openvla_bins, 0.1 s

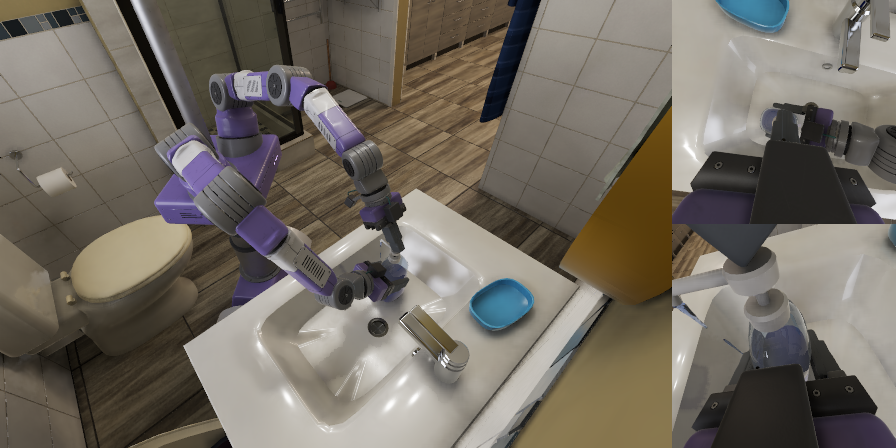R 158 136 855, 72 -7 69, 60 55 -58, 61. L 147 53 758, 41 86 32, -74 51 -43, 0. Camera 701, -7 -69 -72

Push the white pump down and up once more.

128 128 128 128 128 128 139 128 130 131 128 128 128 0
